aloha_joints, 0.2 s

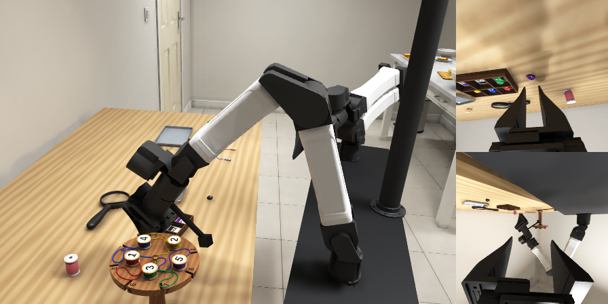R joints 55 -65 176 -6 82 4, 183 -78 131, 43 86 -27, -88 47 10, 75. L joints -4 19 116 11 83 -10, 478 318 49, 55 -8 -83, 14 99 0, 25. Camera 122 993 609, 24 -88 -41, -96 -28 3
[-0.073, 0.336, 2.027, 0.201, 1.454, -0.177, 0.33, 0.960, -1.131, 3.076, -0.099, 1.429, 0.065, 1.00]

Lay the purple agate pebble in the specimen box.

[-0.073, 0.362, 2.024, 0.181, 1.454, -0.178, 0.46, 0.960, -1.131, 3.076, -0.099, 1.429, 0.065, 1.00]
